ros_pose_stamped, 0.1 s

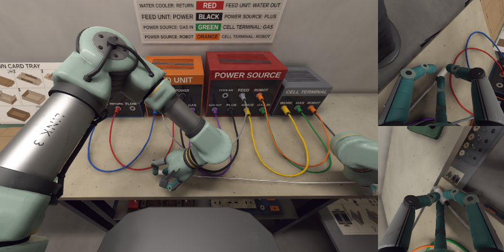R 341 -596 36, -4 -72 -69, 3 69 -72, 11, tips 0 -10 144, 15 5 146, -13 5 147. L 359 86 52, 9 64 -76, 11 76 64, 22, tips 0 20 146, 16 -10 145, -16 -9 146. Base. Head 0 45. Camera 106 -4 529, 71 0 -71, 0 -100 0
right_pose: {position: {x: 0.3414, y: -0.5957, z: 0.0361}, orientation: {x: -0.022, y: -0.919, z: 0.392, w: 0.012}}
right_gripper: {position: 0.0106}
right_thumb: {thumb_x: 0.0000, thumb_y: -0.0104, thumb_z: 0.1445}
right_index: {index_x: 0.0145, index_y: 0.0054, index_z: 0.1459}
right_middle: {middle_x: -0.0130, middle_y: 0.0053, middle_z: 0.1465}
left_pose: {position: {x: 0.3591, y: 0.0863, z: 0.0516}, orientation: {x: 0.068, y: 0.937, z: 0.342, w: 0.024}}
left_gripper: {position: 0.0225}
left_thumb: {thumb_x: 0.0000, thumb_y: 0.0205, thumb_z: 0.1455}
left_index: {index_x: 0.0160, index_y: -0.0095, index_z: 0.1452}
left_middle: {middle_x: -0.0161, middle_y: -0.0092, middle_z: 0.1455}
base: {forward: 0.0000, left: 0.0000, turn_left: 0.000}
head: {pan: -0.001, tilt: 0.780}

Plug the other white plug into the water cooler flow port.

right_pose: {position: {x: 0.3414, y: -0.5957, z: 0.0362}, orientation: {x: -0.022, y: -0.919, z: 0.392, w: 0.012}}
right_gripper: {position: 0.0000}
right_thumb: {thumb_x: 0.0000, thumb_y: -0.0051, thumb_z: 0.1419}
right_index: {index_x: 0.0010, index_y: -0.0001, index_z: 0.1392}
right_middle: {middle_x: 0.0008, middle_y: -0.0005, middle_z: 0.1395}
left_pose: {position: {x: 0.3869, y: 0.0964, z: 0.0319}, orientation: {x: 0.045, y: 0.938, z: 0.343, w: 0.016}}
left_gripper: {position: 0.0216}
left_thumb: {thumb_x: 0.0000, thumb_y: 0.0211, thumb_z: 0.1462}
left_index: {index_x: 0.0160, index_y: -0.0098, index_z: 0.1453}
left_middle: {middle_x: -0.0162, middle_y: -0.0092, middle_z: 0.1457}
